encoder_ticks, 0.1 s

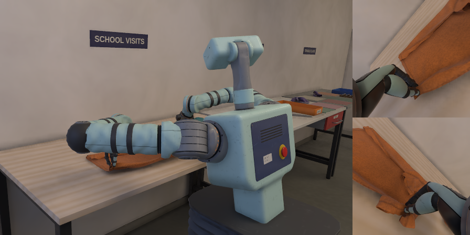R joints 98 64 -79 121 95 -98 123, 506 -141 897, -13 2 -99, 98 -17 -13, 0, tips 11 34 105, 14 44 106, 3 43 106. L joints 82 64 -70 109 83 -84 93, 561 184 844, -13 0 -99, -99 0 13, 0, tips 13 -32 106, 18 -43 106, 4 -45 106. Torso joints 164. Base. Camera -427 837 1336, 68 -70 -24, -71 -71 5
3165,2774,1145,3428,3126,932,3444,0,11,34,105,14,44,106,3,43,106,2981,2781,1250,3287,2991,1090,3103,0,13,-32,106,18,-43,106,4,-45,106,164,0,0,2048

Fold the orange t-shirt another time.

3164,2767,1172,3349,3158,961,3320,0,14,55,97,16,30,100,4,35,102,2999,2768,1251,3247,3038,1079,3072,0,15,-54,97,16,-30,100,4,-38,103,164,0,0,2048
